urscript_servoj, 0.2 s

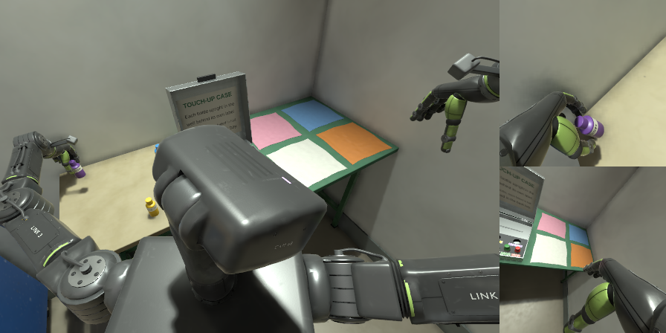R joints 24 117 20 92 116 -94 10, 313 -451 1198, 0 0 -100, 100 0 0, 96, tips 15 -12 123, 21 106 124, 4 106 125, -13 107 122, -28 104 102. L joints 85 61 -77 34 87 -55 -8, 568 660 856, 2 1 -100, -94 -35 -2, 50, tips 15 -13 125, 24 -81 126, 7 -76 125, -10 -41 66, -21 -39 60. Torso joints 293. Base. Camera -129 -58 1497, 73 1 -68, 1 -100 -1
servoj([0.4209, 2.0386, 0.3445, 1.5998, 2.0307, -1.6419, 0.1803]) # right
rq_move(0) # right
set_thumb([0.015, -0.012, 0.123]) # right
set_index([0.021, 0.106, 0.124]) # right
set_middle([0.004, 0.106, 0.125]) # right
set_ring([-0.013, 0.107, 0.122]) # right
set_little([-0.028, 0.104, 0.102]) # right
servoj([1.4759, 1.0593, -1.3478, 0.5966, 1.5116, -0.9543, -0.1351]) # left
rq_move(122) # left
set_thumb([0.015, -0.013, 0.125]) # left
set_index([0.024, -0.081, 0.126]) # left
set_middle([0.007, -0.076, 0.125]) # left
set_ring([-0.010, -0.041, 0.066]) # left
set_little([-0.021, -0.039, 0.060]) # left
set_torso([0.293])
set_base([0.000, 0.000, 0.0000])

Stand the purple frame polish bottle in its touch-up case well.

servoj([0.4196, 2.0394, 0.3449, 1.5995, 2.0310, -1.6414, 0.1804]) # right
servoj([1.4662, 1.0415, -1.3432, 0.5636, 1.5210, -0.9605, -0.1519]) # left
rq_move(170) # left
set_thumb([0.016, -0.029, 0.123]) # left
set_index([0.024, -0.073, 0.125]) # left
set_middle([0.006, -0.071, 0.124]) # left
set_ring([-0.010, -0.041, 0.063]) # left
set_little([-0.020, -0.039, 0.057]) # left
set_base([0.000, 0.000, -0.0004])
